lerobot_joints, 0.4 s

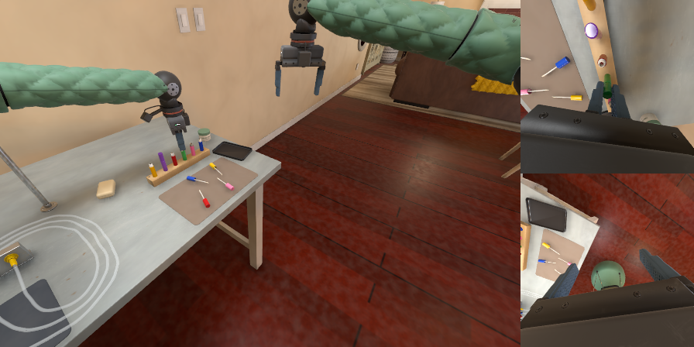R joints 109 39 -92 93 105 -99 55, 815 -173 285, 0 0 -100, 0 -100 0, 110. L joints 109 41 -114 93 104 -78 161, 850 228 88, -1 0 -100, 92 39 -1, 15. Torso joints 504. Camera 150 -6 495, 78 -6 -62, -8 -100 0
{"right_j1.pos": 108.7, "right_j2.pos": 39.1, "right_j3.pos": -92.0, "right_j4.pos": 93.1, "right_j5.pos": 104.7, "right_j6.pos": -98.7, "right_j7.pos": 54.9, "right_grip.pos": 100, "left_j1.pos": 108.6, "left_j2.pos": 40.6, "left_j3.pos": -113.6, "left_j4.pos": 92.9, "left_j5.pos": 103.6, "left_j6.pos": -78.3, "left_j7.pos": 161.3, "left_grip.pos": 13, "t1.pos": 503.7}

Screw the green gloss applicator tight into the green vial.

{"right_j1.pos": 108.7, "right_j2.pos": 39.1, "right_j3.pos": -92.0, "right_j4.pos": 93.1, "right_j5.pos": 104.7, "right_j6.pos": -98.7, "right_j7.pos": 54.9, "right_grip.pos": 100, "left_j1.pos": 107.8, "left_j2.pos": 41.0, "left_j3.pos": -112.3, "left_j4.pos": 93.2, "left_j5.pos": 102.6, "left_j6.pos": -78.8, "left_j7.pos": 150.1, "left_grip.pos": 8, "t1.pos": 503.6}
